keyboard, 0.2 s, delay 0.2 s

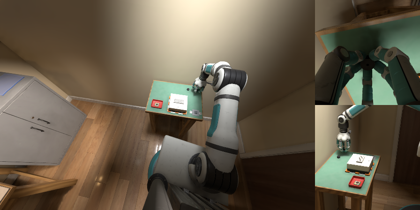R 379 795 638, 1 100 0, -97 1 -25, 20, tips 0 -17 146, 17 -5 147, 11 14 146, -11 15 146, -16 -6 146. Camera 834, 0 86 51, 100 0 0

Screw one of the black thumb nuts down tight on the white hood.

> a33 r13 s33 q11 x15
